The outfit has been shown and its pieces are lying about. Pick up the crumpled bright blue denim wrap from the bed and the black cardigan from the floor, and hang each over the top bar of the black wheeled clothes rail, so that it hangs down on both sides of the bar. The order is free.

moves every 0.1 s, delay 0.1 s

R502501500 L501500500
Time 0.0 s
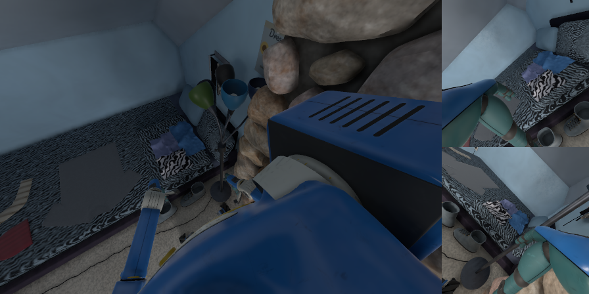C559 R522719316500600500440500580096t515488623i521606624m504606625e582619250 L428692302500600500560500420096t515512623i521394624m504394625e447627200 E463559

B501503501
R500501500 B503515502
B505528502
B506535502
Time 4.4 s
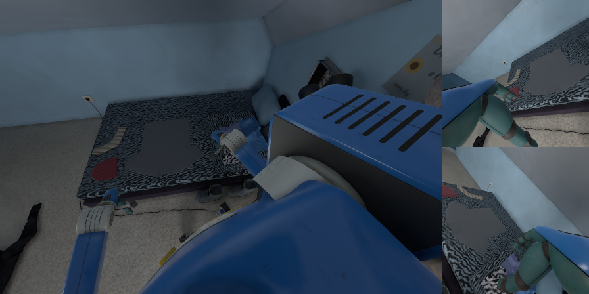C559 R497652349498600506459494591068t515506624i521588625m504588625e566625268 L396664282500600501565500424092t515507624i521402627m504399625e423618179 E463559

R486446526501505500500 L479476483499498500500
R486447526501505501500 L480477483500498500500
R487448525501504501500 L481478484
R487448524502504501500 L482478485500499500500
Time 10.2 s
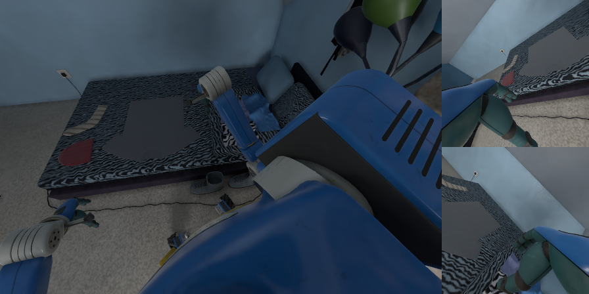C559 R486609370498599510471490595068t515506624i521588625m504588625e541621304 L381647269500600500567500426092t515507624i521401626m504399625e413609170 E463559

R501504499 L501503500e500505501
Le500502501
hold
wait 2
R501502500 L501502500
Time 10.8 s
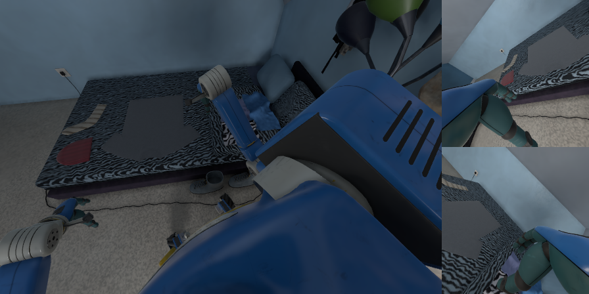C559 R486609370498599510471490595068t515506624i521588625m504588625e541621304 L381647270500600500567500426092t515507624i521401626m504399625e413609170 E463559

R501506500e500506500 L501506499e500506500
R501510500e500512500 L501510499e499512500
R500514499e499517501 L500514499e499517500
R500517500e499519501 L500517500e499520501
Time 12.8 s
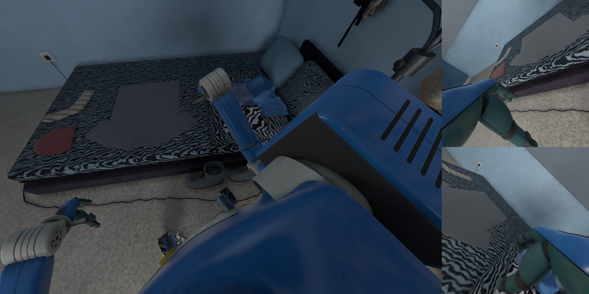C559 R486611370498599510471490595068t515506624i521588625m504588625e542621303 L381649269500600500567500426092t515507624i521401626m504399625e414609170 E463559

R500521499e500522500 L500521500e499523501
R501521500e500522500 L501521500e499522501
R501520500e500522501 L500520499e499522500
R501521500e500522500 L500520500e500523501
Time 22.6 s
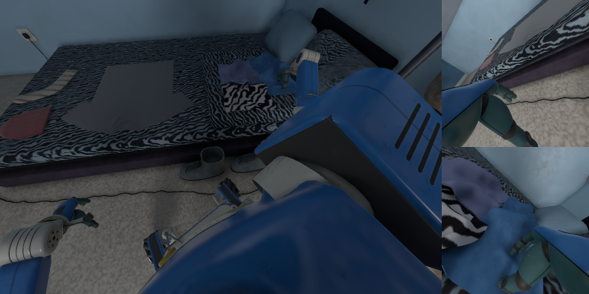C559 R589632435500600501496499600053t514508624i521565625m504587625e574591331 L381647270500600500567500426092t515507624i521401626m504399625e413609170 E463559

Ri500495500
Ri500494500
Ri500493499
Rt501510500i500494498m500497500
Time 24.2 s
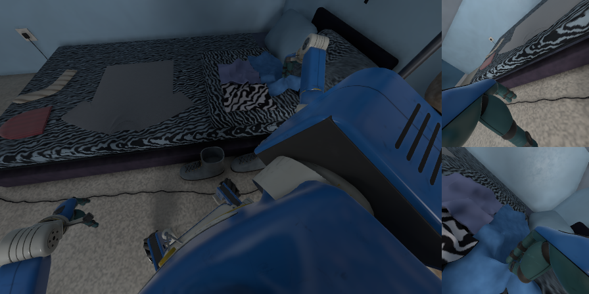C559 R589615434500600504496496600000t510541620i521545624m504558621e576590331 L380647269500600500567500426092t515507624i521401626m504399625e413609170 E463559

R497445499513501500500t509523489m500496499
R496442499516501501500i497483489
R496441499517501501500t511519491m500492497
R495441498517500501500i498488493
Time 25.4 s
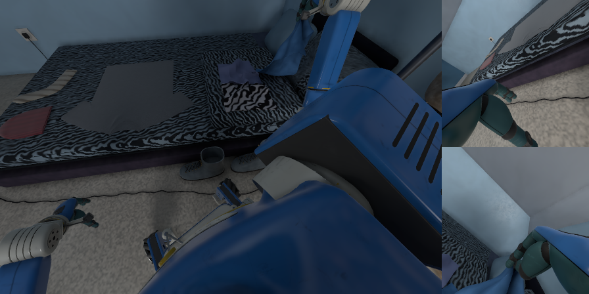C559 R576551426496579561495439579000t507548618i520536620m504561624e576592329 L380647269500600500567500426092t515507624i521401626m504399625e413609170 E463559

R474455475512496501500
R470461475511495501500
R465469474509494501500
R459478473507492501500
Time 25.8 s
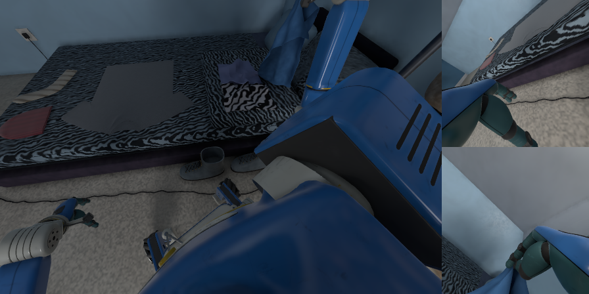C559 R563533416490567573491426567000t507548618i520536620m504561624e573592331 L380647269500600500567500426092t515507624i521401626m504399625e413609170 E463559

R454485472505491501500
R452490472503491501500
R450493471502491502500
R450494472502491502500e481506503
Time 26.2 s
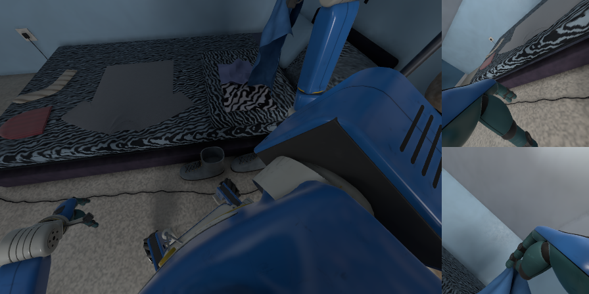C559 R546529407482564575485423562000t507548618i519536620m504561624e570594331 L380647269500600500567500426092t515507624i521401626m504399625e413609170 E463559

R449494471503490501500
R449494472503490501500
R448494471503490501500
R449494471502490501500
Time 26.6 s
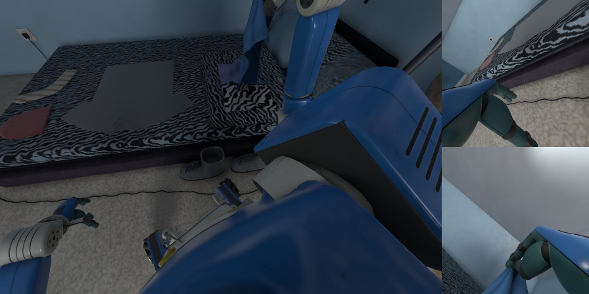C559 R523527394470560574478420556000t507548618i519536619m504561624e561596332 L380647269500600500567500426092t515507624i521401626m504399625e413609170 E463559

R449494471502490501500
R449494471502490501500
R450495472503490501500
R451495473502490501500e474500505
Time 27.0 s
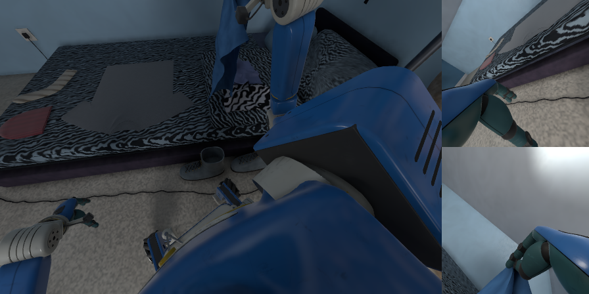C559 R504525385461558572473418551000t507548618i519536619m504561624e555596334 L381647269500600500567500426092t515507624i521401626m504399625e413609170 E463559

R455495474502491501500
R459495477502492501500
R467496481502494501500
R476496486501495501500
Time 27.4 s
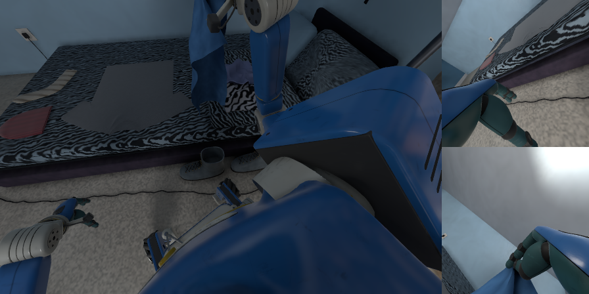C559 R485524374452555568468417545000t507548618i519535619m504561624e544595336 L381647269500600500567500426092t515507624i521401626m504399625e413609170 E463559

R487497492
hold
hold
hold
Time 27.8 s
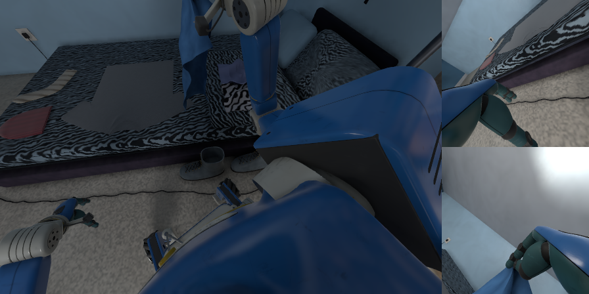C559 R481523372450555567467416544000t507548618i519535619m504561624e542595337 L381647269500600500567500426092t515507624i521401626m504399625e413609170 E463559

hold
hold
R502499500
hold
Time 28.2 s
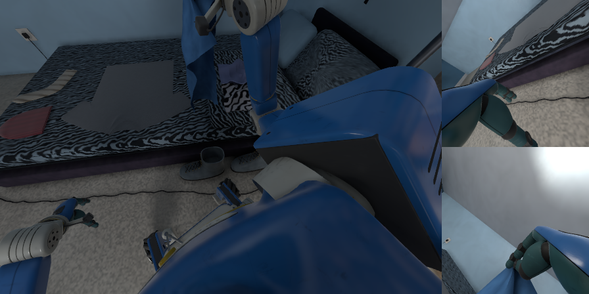C559 R481523373450555567467416544000t507548618i519535619m504561624e542595337 L381647269500600500567500426092t515507624i521401626m504399625e413609170 E463559

hold
hold
hold
hold
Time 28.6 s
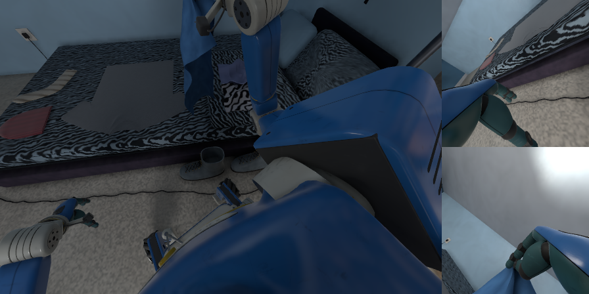C559 R482524373450555567467416544000t507548618i519535619m504561624e542595337 L381647269500600500567500426092t515507624i521401626m504399625e413609170 E463559

hold
hold
hold
hold
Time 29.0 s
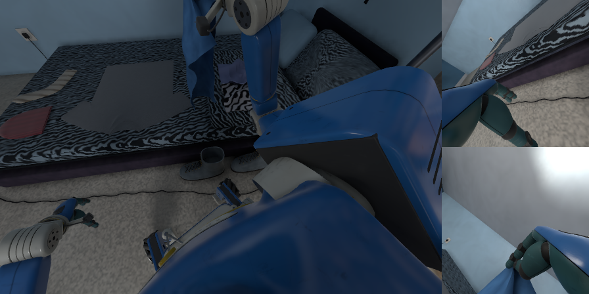C559 R482524373450555567467416544000t507548618i519535619m504561624e542595337 L381647269500600500567500426092t515507624i521401626m504399625e413609170 E463559

hold
hold
hold
hold
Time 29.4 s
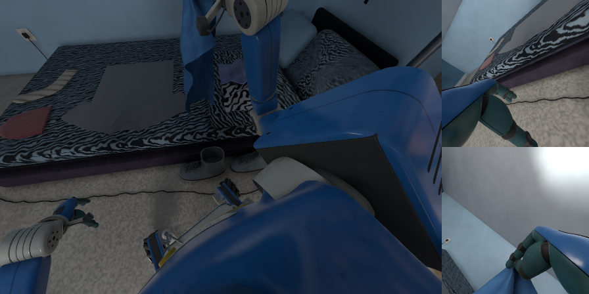C559 R482524373450555567467416544000t507548618i519535619m504561624e542595337 L381647269500600500567500426092t515507624i521401626m504399625e413609170 E463559

hold
hold
hold
hold
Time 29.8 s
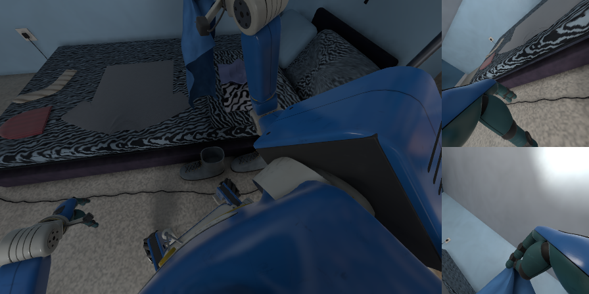C559 R482524373450555567467416544000t507548618i519535619m504561624e542595337 L381647269500600500567500426092t515507624i521401626m504399625e413609170 E463559

hold
hold
hold
hold
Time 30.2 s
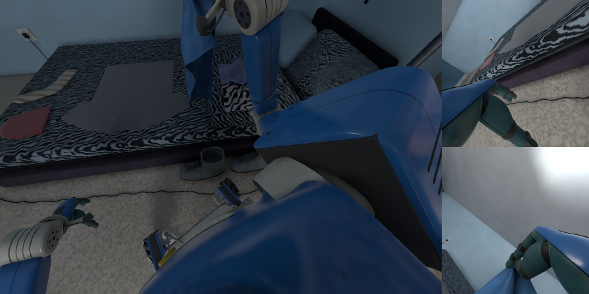C559 R482524373450555567467416544000t507548618i519535619m504561624e542595337 L381647269500600500567500426092t515507624i521401626m504399625e413609170 E463559

hold
hold
hold
hold
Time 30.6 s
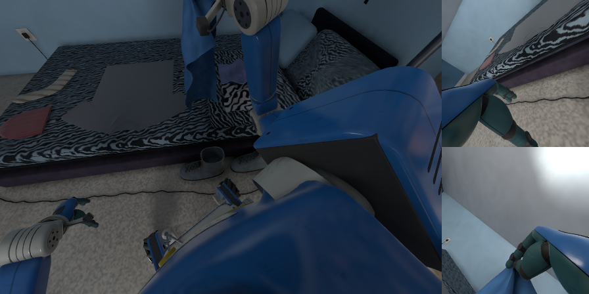C559 R482524373450555567467416544000t507548618i519535619m504561624e542595337 L381647269500600500567500426092t515507624i521401626m504399625e413609170 E463559

hold
hold
hold
B500502504
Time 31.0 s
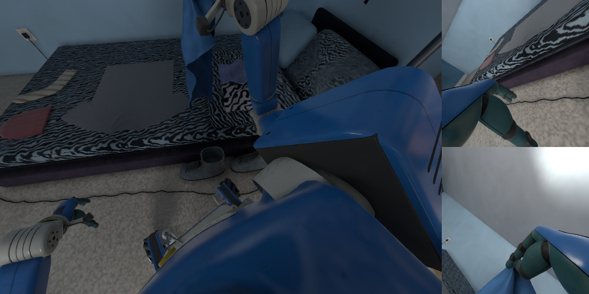C559 R482524373450555567467416544000t507548618i519535619m504561624e542595337 L381647269500600500567500426092t515507624i521401626m504399625e413609170 E463559

B501507514
B503512527
R499498498501500500500 L499500499500499500500 B504518540
B505523552
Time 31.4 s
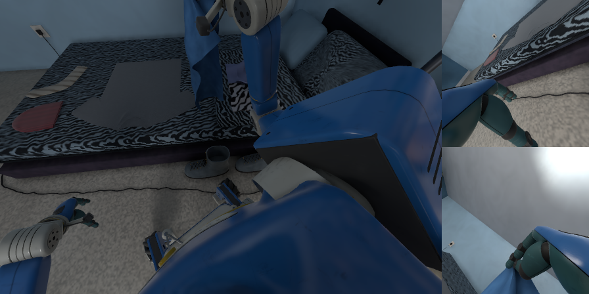C559 R482524373449554567467416544000t507548618i519535619m504561624e542595336 L380647269500600500568500426092t515507624i521401626m504399625e413609170 E463559

R499498498 B505528562
B506531570
B506534576
B506535579
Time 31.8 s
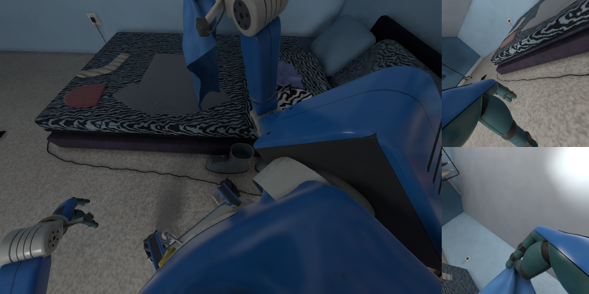C559 R481524372449554567467416543000t507549618i519535619m504561624e547595336 L380647269500600500568500427092t515507624i521401626m504399625e413609173 E463559

B506535580
Rm500491496 B506535579
B506533576
B505531569
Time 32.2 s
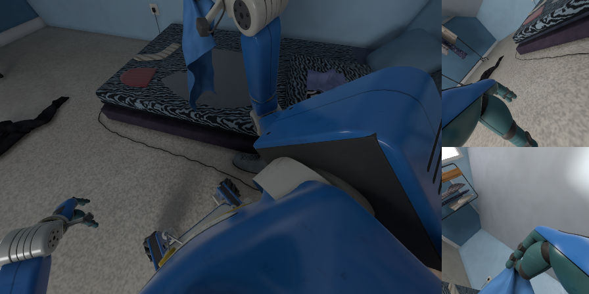C559 R482524373450554567467416543000t507549618i519535619m504561624e543595336 L381647269500600500568500427092t515507624i521401626m504399625e413609170 E463559

B505526560
L501498500 B504522550
B504516538
B502511525
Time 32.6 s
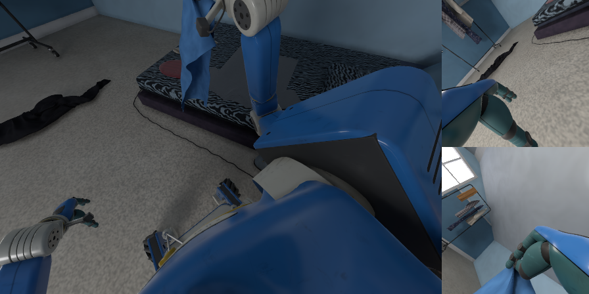C559 R482523373450554567467416543000t507549618i519535619m504561624e543595337 L381647270500600500568500427092t515507624i521401626m504399625e414609170 E463559

B501505511
hold
hold
hold
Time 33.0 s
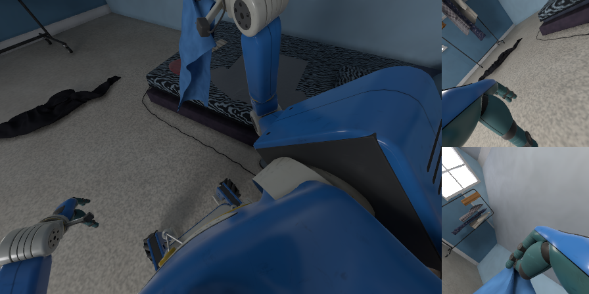C559 R482524373450554567467416543000t507549618i519535619m504561624e543595336 L381647270500600500568500427092t515507624i521401626m504399625e413609170 E463559

hold
hold
hold
hold
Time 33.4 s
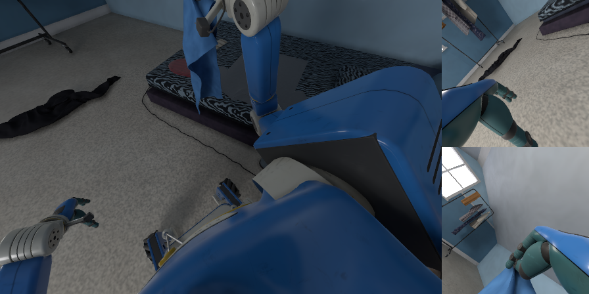C559 R482524373450554567467416543000t507549618i519535619m504561624e542595336 L381647269500600500568500427092t515507624i521401626m504399625e413609170 E463559

hold
B501500501
B504501501
B508503501
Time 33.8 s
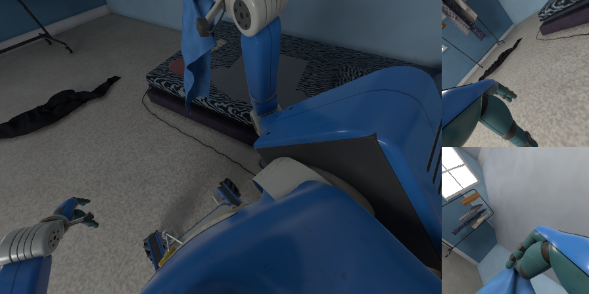C559 R482524373450554567467416543000t507549618i519535619m504561624e543595336 L380647269500600500568500427092t515507624i521401626m504399625e413609170 E463559

B513505501
B518507502
B522509503
B526510503
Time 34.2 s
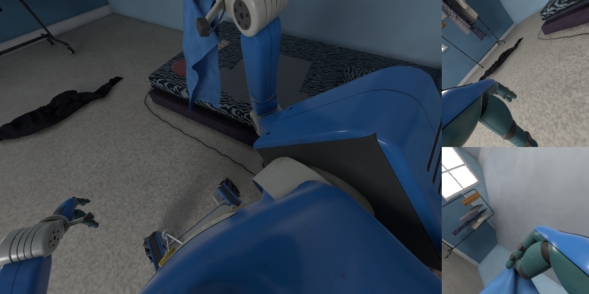C559 R482524373449554567467416543000t507549618i519535619m504561624e542595336 L380647269500600500568500427092t515507624i521401626m504399625e413609170 E463559

B530511503
B534513503
B538515504
B542516505
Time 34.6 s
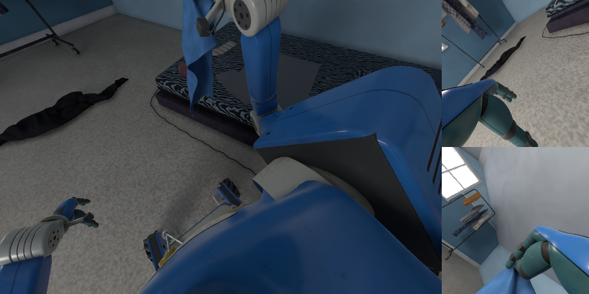C559 R482524373449554567467416543000t507549618i519535619m504561624e542595336 L380647269500600500568500427092t515507624i521401626m504399625e413609170 E463559

B546517505
B549519505
B551520506
B555522506
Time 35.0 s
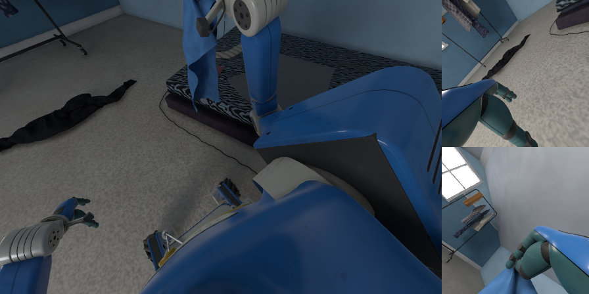C559 R482524373449554567467416543000t507549618i519535619m504561624e542595336 L380647269500600500568500427092t515507624i521401626m504399625e413609170 E463559

B558522506
B561523507
B563524507
B566526507
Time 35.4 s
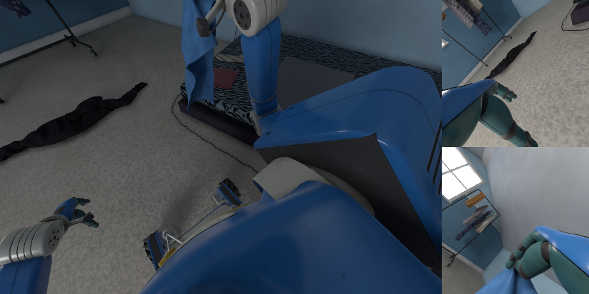C559 R482524373449554567468416543000t507549618i519535619m504561624e542595336 L380647269500600500568500427092t515507624i521401626m504399625e413609170 E463559

B566526507
B569527508
B570527508
B572528508
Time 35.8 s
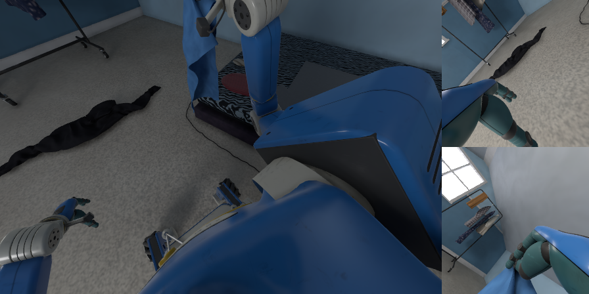C559 R482524373449554567467416543000t507549618i519535619m504561624e542595336 L380647269500600500568500427092t515507624i521401626m504399625e413609170 E463559

B572528508
R501498499 B573529508
B574529508
B574529508
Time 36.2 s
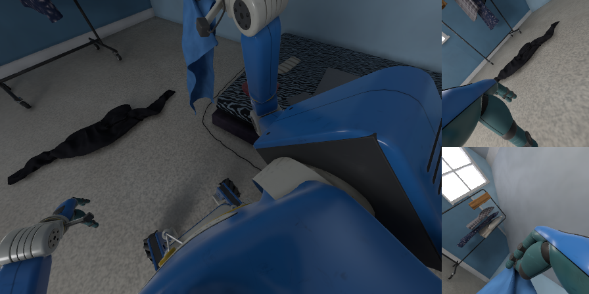C559 R482524373450554567467416543000t507549618i519535619m504561624e542595336 L381647269500600500568500427092t515507624i521401626m504399625e413609170 E463559

B573528508
B574528508
B573528508
B572528508
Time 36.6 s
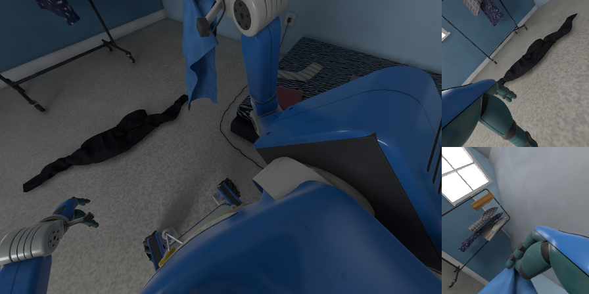C559 R482524373450554567467416543000t507549618i519535619m504561624e546595334 L381647269500600500568500427092t515507624i521401626m504399625e416609168 E463559

B570528508
B569527508
B568526508
B566525507
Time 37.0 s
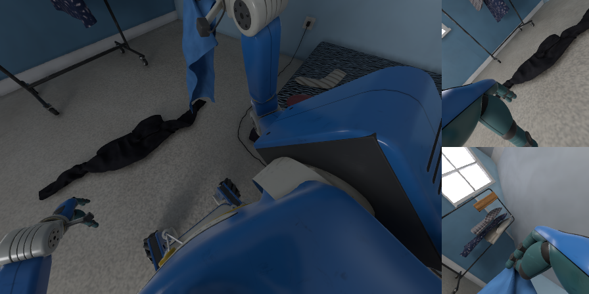C559 R482524373450554567467416543000t507549618i519535619m504561624e546595334 L381647269500600500568500427092t515507624i521401626m504399625e416609168 E463559

B563525507
B561524507
B558523506
B556521506
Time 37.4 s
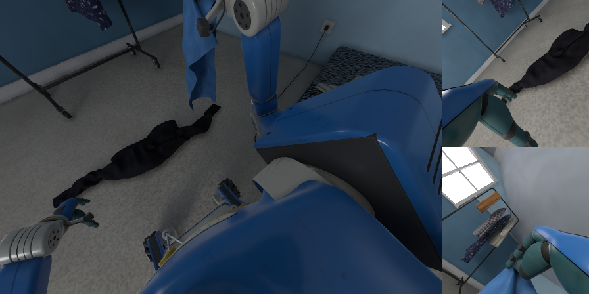C559 R482524373450554567467416543000t507549618i519535619m504561624e546595335 L381647269500600500568500427092t515507624i521401626m504399625e416609169 E463559

B553520506
B549519506
B545518505
B542516504
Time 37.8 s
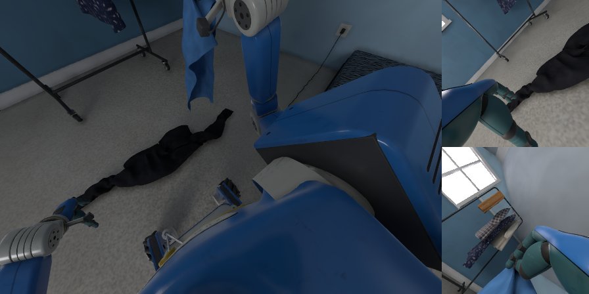C559 R482524373450554567467416543000t507549618i519535619m504561624e545595335 L381647269500600500568500427092t515507624i521401626m504399625e415609169 E463559

B539515504
B535513504
B531512504
B527510503
